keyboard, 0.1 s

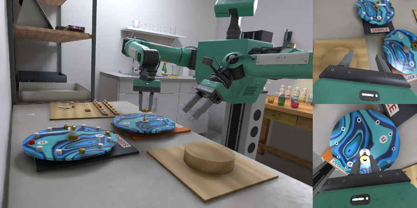R -32 198 890, 0 100 0, -100 0 -9, 28. L 125 152 686, -64 75 -17, -26 0 97, 70. Base. Camera 292, 2 19 98, 100 -8 0

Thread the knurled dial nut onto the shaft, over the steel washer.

R> f3 x10
